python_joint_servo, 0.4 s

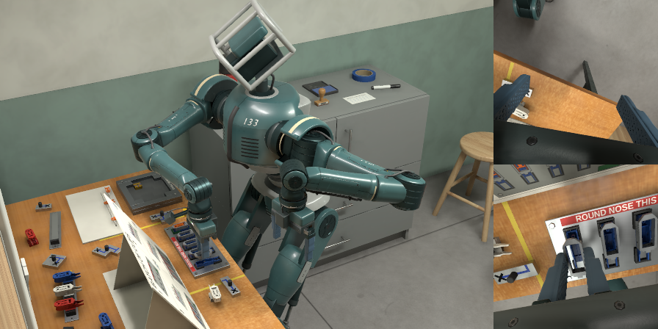R joints 83 -9 -91 81 -97 89 103, 369 140 861, -1 0 -100, -22 -97 0, 21. L joints 102 102 -84 135 -79 104 -146, 255 390 977, 0 0 -100, 0 100 0, 110. Torso joints 339. Base. Camera 1107 1306 1942, -53 -68 -50, -78 62 -2
right.servo_j([1.441, -0.160, -1.581, 1.408, -1.689, 1.561, 1.793])
right.gripper.move(0.021)
left.servo_j([1.787, 1.783, -1.468, 2.359, -1.377, 1.823, -2.543])
left.gripper.move(0.110)
torso.move(0.339)
base.move(0.000, 0.000, 0.000)

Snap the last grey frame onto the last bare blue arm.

right.servo_j([1.433, -0.160, -1.588, 1.406, -1.697, 1.551, 1.790])
right.gripper.move(0.013)
